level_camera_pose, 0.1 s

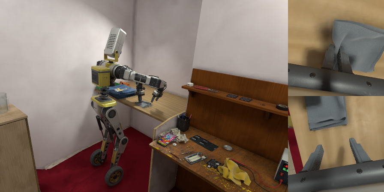R 140 583 1605, -29 91 28, 70 0 71, 60. L -3 651 1730, 10 99 -12, 67 -16 -73, 10. Base. Camera 1492, 2 32 95, 100 -6 0
R535646651471591528570500571060 L499663682510599488567484427010 B500500500

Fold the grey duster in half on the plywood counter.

R535646651471591528570500572060 L500663682512598486567482428006
